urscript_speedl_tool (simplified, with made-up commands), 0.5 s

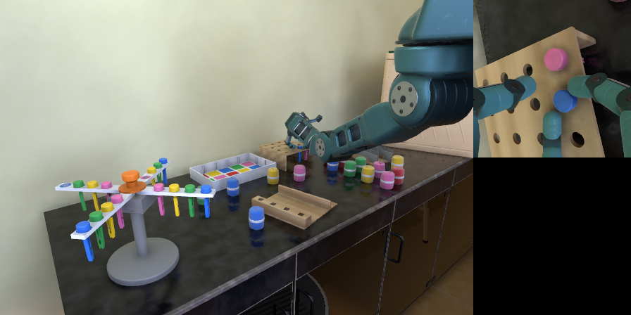R 263 379 1287, 17 78 60, -21 63 -75, 34, tips 0 -26 153, 22 13 152, -22 13 153. Base. Camera 475, -1 32 95, 100 4 0

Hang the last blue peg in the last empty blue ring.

speedl(in_tool([0.000, 0.000, -0.001, 0.01, 0.00, 0.00]), a=5)
rq_move(244)
set_thumb([0.000, 0.020, -0.004])
set_index([-0.022, -0.012, -0.007])
set_middle([0.022, -0.014, -0.007])
set_base([0.000, 0.000, 0.000])
